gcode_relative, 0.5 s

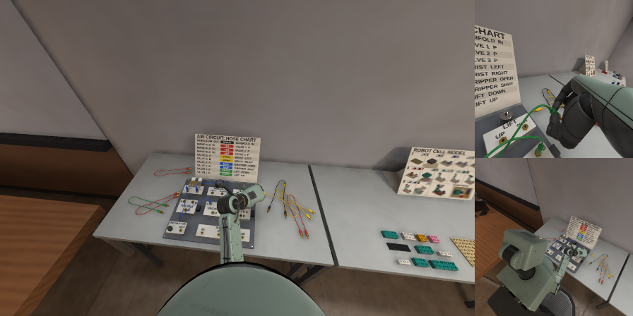R 602 -49 143, 41 -3 -91, 44 -87 23, 0, tips 21 43 128, 25 69 131, 8 54 76, -13 51 67. Base. Head 3 44. Camera 112 4 889, 72 4 -70, 5 -100 0

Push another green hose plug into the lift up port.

G91 G1 X49.2 Y46.0 Z4.3 A17.1 B-15.8 C-21.0 S0.0
